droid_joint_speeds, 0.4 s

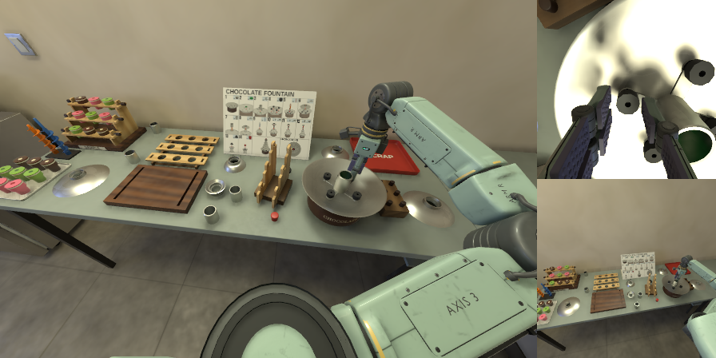R joints 71 101 -80 90 -78 100 -46, 716 -226 136, 0 1 -100, -92 40 0, 31. Torso joints 619. Base. Camera 237 10 551, 70 9 -71, 12 -99 0

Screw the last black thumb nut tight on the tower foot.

[0.00, -0.03, -0.01, 0.02, -0.03, 0.00, -2.20, 0.74, 0.000, 0.000, 0.000, 0.000]
